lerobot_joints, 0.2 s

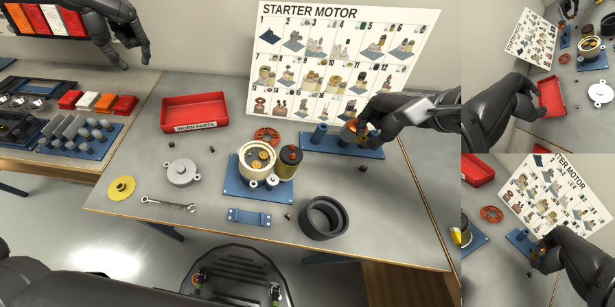R joints 106 69 -82 134 72 -75 53, 428 -218 952, 3 0 -100, 97 24 3, 9, tips 15 28 125, 16 61 126, 7 45 64, -10 42 57, -22 41 52. L joints 128 68 -93 101 119 -77 -19, 459 278 1064, 0 0 -100, -57 82 0, 14, tips 15 -26 125, 15 -67 125, 6 -44 74, -10 -41 66, -22 -39 60. Torso joints 197. Base. Camera 137 14 1268, 53 12 -84, 17 -98 -3
{"right_j1.pos": 106.3, "right_j2.pos": 69.3, "right_j3.pos": -82.0, "right_j4.pos": 133.8, "right_j5.pos": 72.3, "right_j6.pos": -75.1, "right_j7.pos": 53.2, "right_grip.pos": 9, "right_thumb_x.pos": 14.9, "right_thumb_y.pos": 28.5, "right_thumb_z.pos": 124.8, "right_index_x.pos": 15.6, "right_index_y.pos": 60.5, "right_index_z.pos": 125.6, "right_middle_x.pos": 6.9, "right_middle_y.pos": 44.5, "right_middle_z.pos": 63.9, "right_ring_x.pos": -9.8, "right_ring_y.pos": 42.5, "right_ring_z.pos": 57.3, "right_little_x.pos": -21.6, "right_little_y.pos": 41.1, "right_little_z.pos": 52.0, "left_j1.pos": 128.3, "left_j2.pos": 68.0, "left_j3.pos": -93.0, "left_j4.pos": 100.8, "left_j5.pos": 118.5, "left_j6.pos": -76.8, "left_j7.pos": -18.8, "left_grip.pos": 15, "left_thumb_x.pos": 14.8, "left_thumb_y.pos": -26.1, "left_thumb_z.pos": 124.6, "left_index_x.pos": 15.2, "left_index_y.pos": -67.4, "left_index_z.pos": 125.2, "left_middle_x.pos": 6.2, "left_middle_y.pos": -43.5, "left_middle_z.pos": 74.0, "left_ring_x.pos": -10.1, "left_ring_y.pos": -40.6, "left_ring_z.pos": 66.1, "left_little_x.pos": -21.6, "left_little_y.pos": -39.3, "left_little_z.pos": 59.6, "t1.pos": 197.3, "forward.pos": 0.0, "left.pos": 0.0, "turn_left.pos": 0.0}

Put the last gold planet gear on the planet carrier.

{"right_j1.pos": 112.2, "right_j2.pos": 55.9, "right_j3.pos": -82.3, "right_j4.pos": 134.1, "right_j5.pos": 71.9, "right_j6.pos": -87.4, "right_j7.pos": 73.2, "right_grip.pos": 0, "right_thumb_x.pos": 15.9, "right_thumb_y.pos": 36.5, "right_thumb_z.pos": 123.2, "right_index_x.pos": 16.6, "right_index_y.pos": 53.2, "right_index_z.pos": 123.4, "right_middle_x.pos": 6.9, "right_middle_y.pos": 44.6, "right_middle_z.pos": 64.0, "right_ring_x.pos": -10.2, "right_ring_y.pos": 41.9, "right_ring_z.pos": 57.5, "right_little_x.pos": -21.2, "right_little_y.pos": 41.1, "right_little_z.pos": 51.9, "left_j1.pos": 128.3, "left_j2.pos": 68.0, "left_j3.pos": -93.0, "left_j4.pos": 100.8, "left_j5.pos": 118.6, "left_j6.pos": -76.9, "left_j7.pos": -18.8, "left_grip.pos": 15, "left_thumb_x.pos": 14.5, "left_thumb_y.pos": -25.7, "left_thumb_z.pos": 124.3, "left_index_x.pos": 14.8, "left_index_y.pos": -67.2, "left_index_z.pos": 125.3, "left_middle_x.pos": 6.1, "left_middle_y.pos": -43.5, "left_middle_z.pos": 74.1, "left_ring_x.pos": -10.2, "left_ring_y.pos": -40.5, "left_ring_z.pos": 66.2, "left_little_x.pos": -21.4, "left_little_y.pos": -39.1, "left_little_z.pos": 60.0, "t1.pos": 196.9, "forward.pos": 0.0, "left.pos": 0.0, "turn_left.pos": 0.0}
